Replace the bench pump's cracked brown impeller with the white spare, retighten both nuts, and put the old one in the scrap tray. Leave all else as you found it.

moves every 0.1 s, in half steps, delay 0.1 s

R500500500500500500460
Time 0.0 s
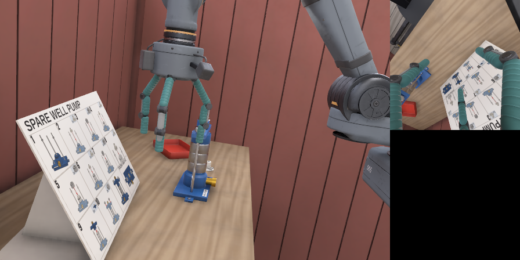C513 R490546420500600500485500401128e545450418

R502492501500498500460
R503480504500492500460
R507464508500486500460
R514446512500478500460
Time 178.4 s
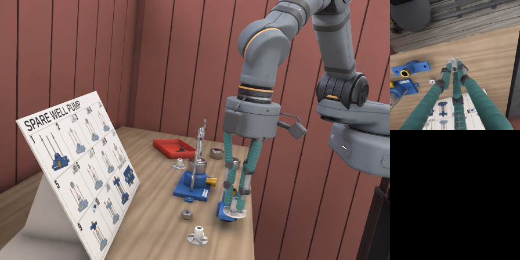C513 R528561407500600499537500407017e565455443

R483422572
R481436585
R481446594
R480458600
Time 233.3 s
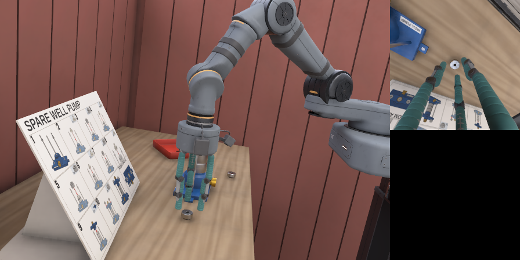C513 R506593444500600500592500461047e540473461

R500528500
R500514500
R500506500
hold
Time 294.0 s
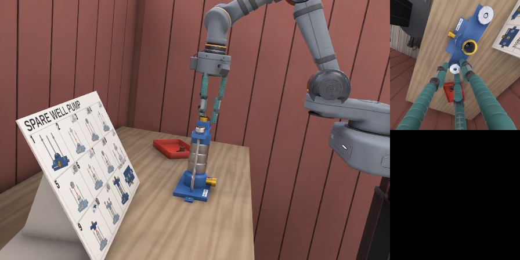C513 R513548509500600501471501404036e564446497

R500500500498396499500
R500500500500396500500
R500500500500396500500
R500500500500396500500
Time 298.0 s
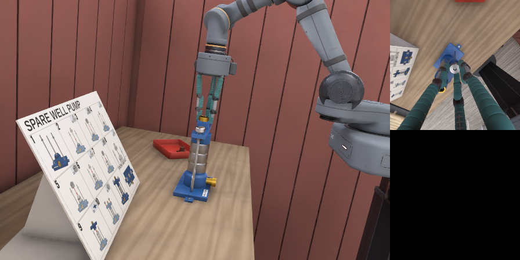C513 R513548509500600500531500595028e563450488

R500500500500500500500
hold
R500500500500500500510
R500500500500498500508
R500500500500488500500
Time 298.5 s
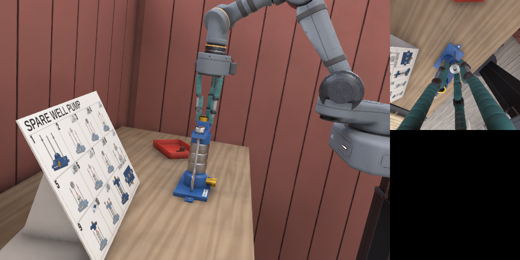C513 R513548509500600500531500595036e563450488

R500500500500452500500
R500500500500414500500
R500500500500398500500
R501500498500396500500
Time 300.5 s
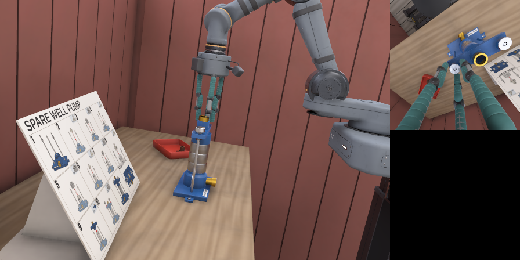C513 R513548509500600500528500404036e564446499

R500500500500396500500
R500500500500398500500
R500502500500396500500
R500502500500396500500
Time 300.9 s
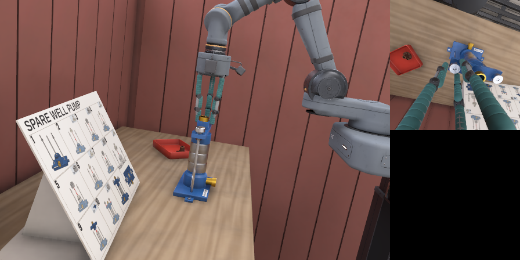C513 R513548509500600500588500453036e565446502

R500500500500396500500
R500498500500402500487
R500500500498436499500
R499500502498484499500
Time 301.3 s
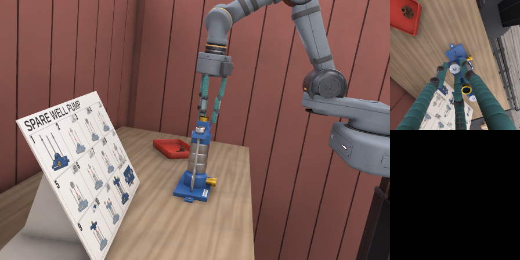C513 R513548509500600500598500518032e565447504

R500500500500540500500
R500500500502584501500
R500500500500602500500e497498480
R500500500500606500494
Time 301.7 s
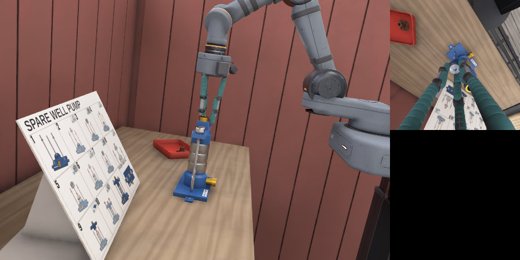C513 R513548509500600500595500468028e565446502

R500500500500606500500
R500500500500606500500
R500500500500604500500
R500500500500606500500
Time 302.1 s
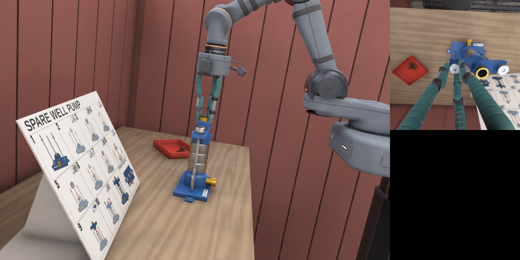C513 R513548509500600500542500409028e564446499

R500500500500606500500
R500500500500604500500
R500500500500604500500
R500500500500604500500
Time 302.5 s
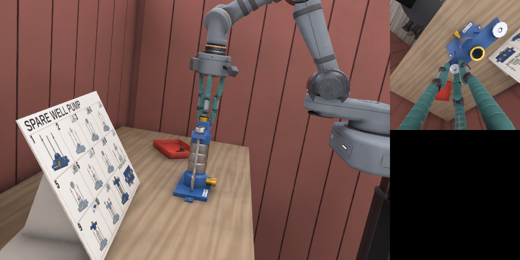C513 R513548509500600500464500407028e564447496

R500500500500606500500
R500500500500606500500
R500500500500606500500
R500500500500606500500
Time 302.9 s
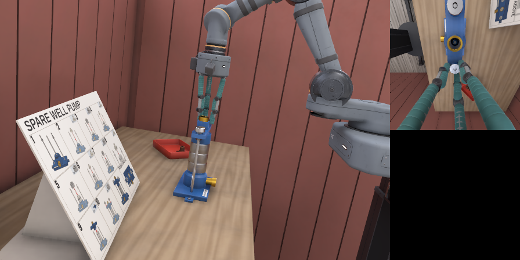C513 R513549509500600500408500462028e563447494

R500500500500604500500
R500500500500606500500
R500500500500606500500
R500500500500606500500
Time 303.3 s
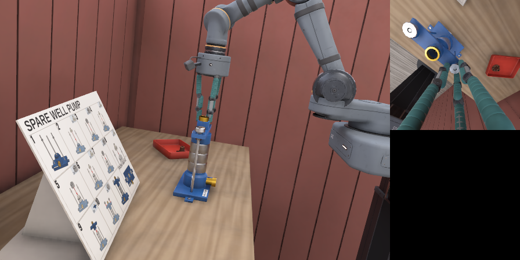C513 R513549509500600500408500540028e563448491

R500500500500604500500
R500500500500606500500
R500500500500604500500
R500500500500606500500
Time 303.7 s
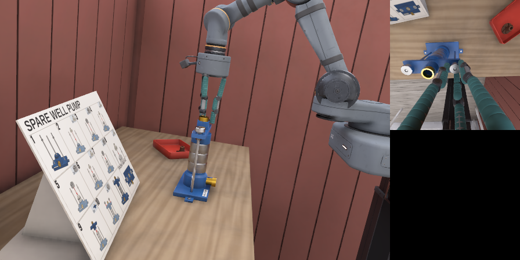C513 R513549509500600500465500594028e563449490

R500500500500606500500
R500500500500598500500
R500500500500560500500
R500500500500520500500
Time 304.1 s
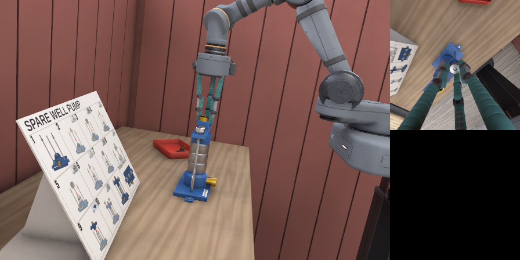C513 R513549509500600500530500595028e563450488

hold
hold
R500500500500496500510
R500500500500488500508
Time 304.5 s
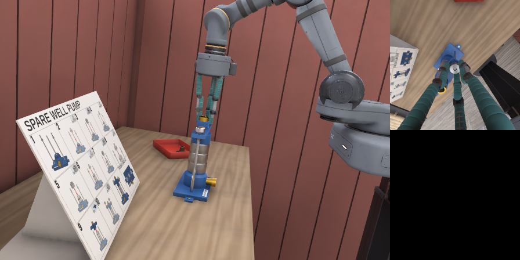C513 R513549509500600500531500595028e563450488

R500500500500454500500
R500500500500416500500
R500500500500400500500
R500500500500398500500
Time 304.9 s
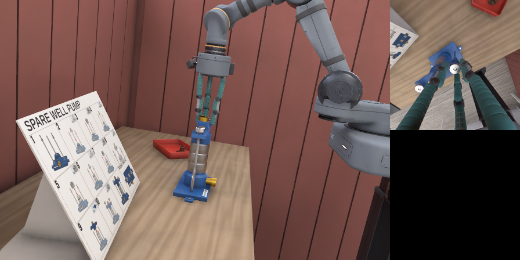C513 R513549509500600500478500598036e563449489

R500500500500398500500
R500500500498398499500
R500500500498398499500
R500500500500398500500
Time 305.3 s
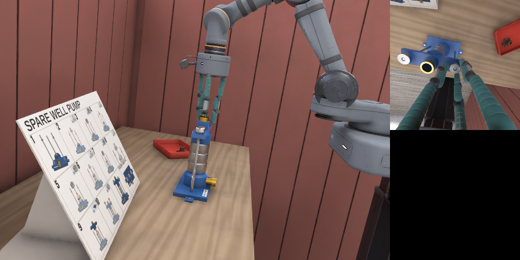C513 R513549509500600500416500554036e563448491

R500500500500398500500
R501500498500398500500
R500500500497400501500
R500500500498400499500
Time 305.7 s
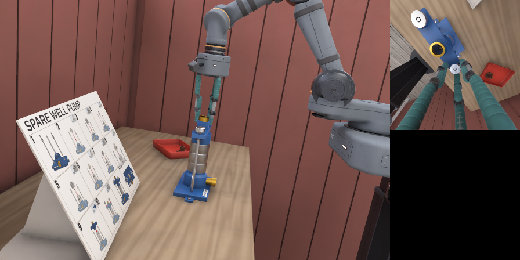C513 R513549509500600500402500480036e563447493

R499500502500398500500
R500500500500400500500
R500500500498398499500
R502500501498400499500
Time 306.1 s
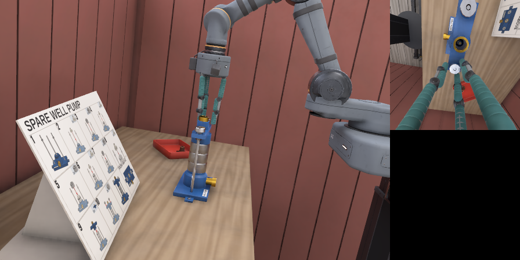C513 R513549509500600500444500417036e563447496

R500500500500400500500
R500500500500398500500
R500500500498398499500
R500500500498398499500
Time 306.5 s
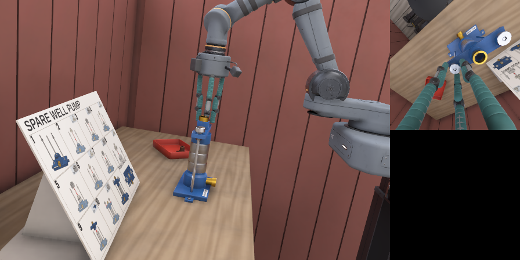C513 R513549509500600500518500402036e564446498

R499500502499398502500
R500500500499400502500
R500500500500398500500
R500500500500406500482
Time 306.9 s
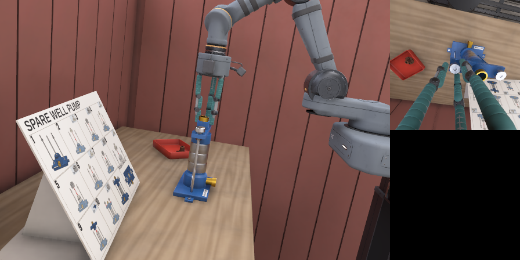C513 R513549509499600500582501443036e565446501

R500500500498440499500
R500500500498482499500
R500500500500536500500
R500500500500578500500
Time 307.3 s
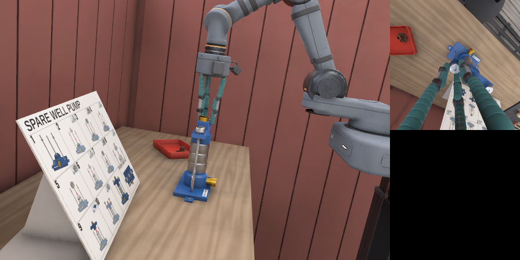C513 R513549509500600500590500456028e565446502

R500500500500596500500
R500500500501598498500
R500500500501598498500
R500500500500598500500
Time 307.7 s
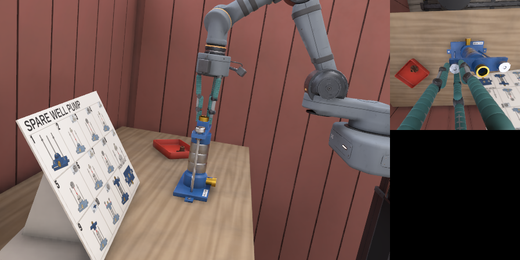C513 R513549509500600500537500407028e564446500

R500500500500598500500
R500500500500600500500e497502480
R500500500501600498500
R500500500501598498500
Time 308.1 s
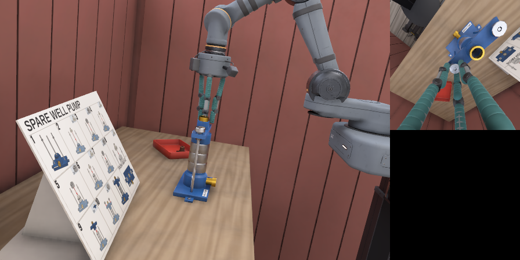C513 R513549509500600500463500407028e563447496

R500500500500598500500
R500500500500596500500
R500500500500598500500
R500500500500600500500
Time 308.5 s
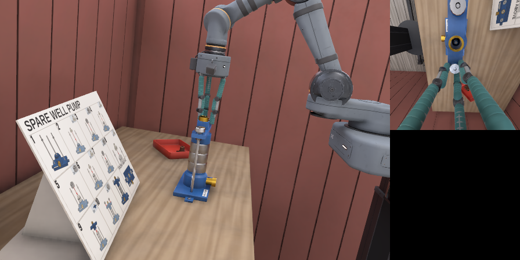C513 R513549509500600500410500457028e563447494

R500500500500600500500
R500500500500598500500
R500500500500598500500
R500500500500596500500
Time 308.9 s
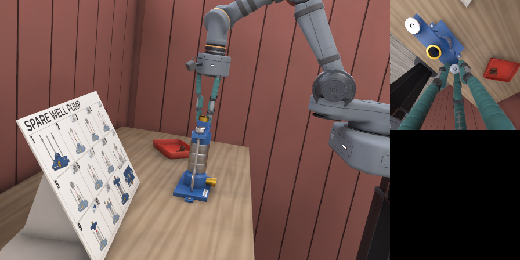C513 R513549509500600500405500530028e563448492

R500500500500598500500
R500500500500598500500
R500500500500584500500
R500500500500570500500
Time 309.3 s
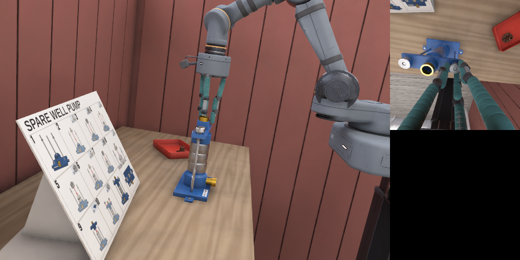C513 R513549509500600500446500584028e563449490

R500500500500558500500
R500500500500548500500
R500500500500536500500
R500500500500526500500
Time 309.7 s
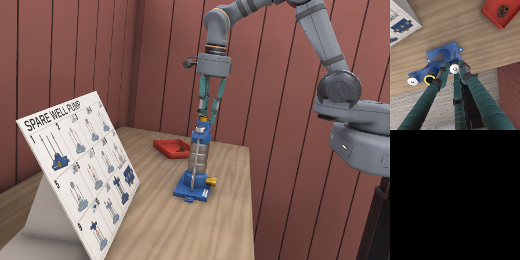C513 R513549509500600500479500598028e563449489

R500500500500516500500
hold
hold
R500500500500520500500
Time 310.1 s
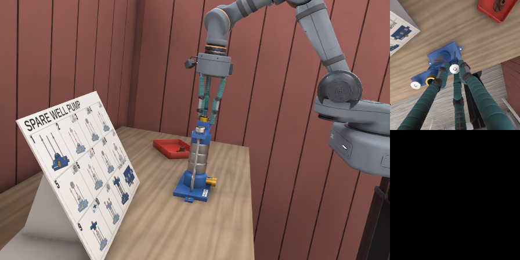C513 R513549509500600500485500599028e563449489

R500500500500536500500
R500500500500528500500
hold
hold
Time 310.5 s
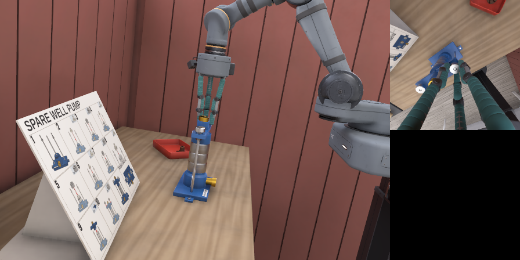C513 R513549509500600500501500600028e563450489

R500500500498504499514
hold
hold
hold
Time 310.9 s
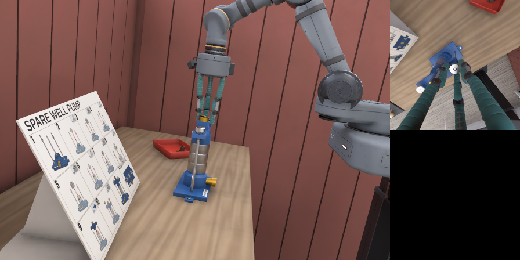C513 R513549509500600499502501600038e563450489

hold
hold
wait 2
R500488500
R500474500
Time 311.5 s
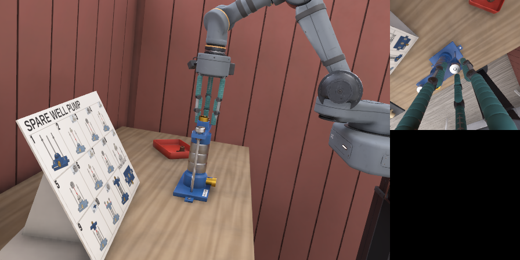C513 R513548509500600499503501600042e563449489

R500458500
R501444498500500500540
R507430499501500498540
R517424497501500498540
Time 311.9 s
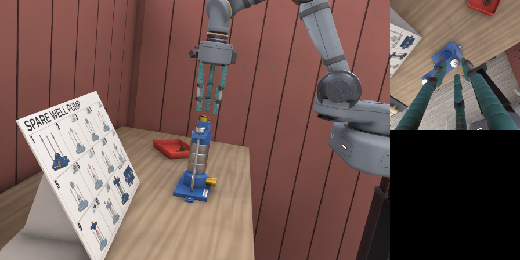C513 R514536509500600500503500600049e567447488

R537434494500500500540
R555448490500500500534
R561466491
R555482490
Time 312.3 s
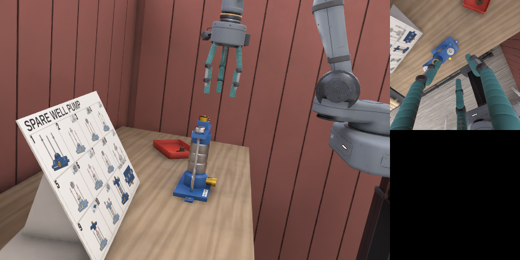C513 R524524507499600500503500600083e578442484

R539494493
R527498496
R513500497
hold
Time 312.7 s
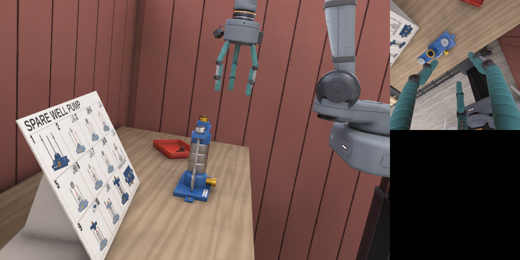C513 R530523506499600500503500600090e584440482

hold
hold
hold
hold
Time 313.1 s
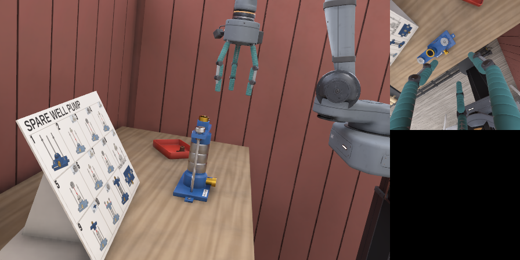C513 R530523506500600500503500600090e584440482

hold
hold
hold
hold
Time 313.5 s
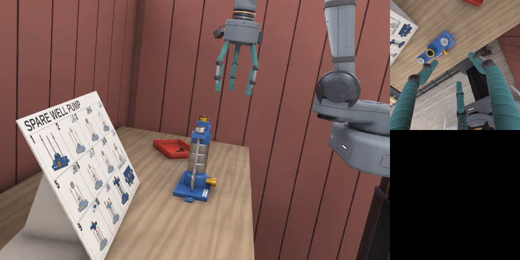C513 R530523506500600500503500600090e584440482

hold
hold
hold
hold
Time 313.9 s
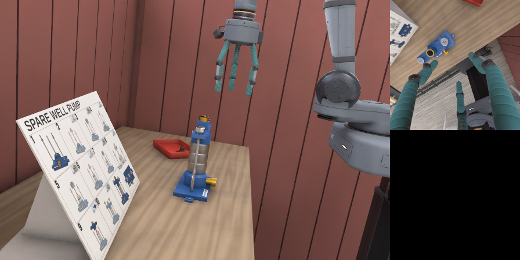C513 R530523506500600500503500600090e584440482

done
